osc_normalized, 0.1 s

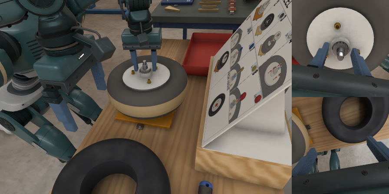R 457 -297 266, 1 -1 -100, 0 -100 1, 110. L 478 -13 171, -1 0 -100, -99 -16 1, 49. Base. Camera 685 -541 529, -29 70 -65, 95 30 -10

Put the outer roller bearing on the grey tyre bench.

[0.000, 0.000, 0.000, 0.000, 0.000, 0.000, -1.00, 0.004, -0.005, 0.000, 0.000, 0.000, 0.000, 0.84, 0.000, 0.000, 0.000]
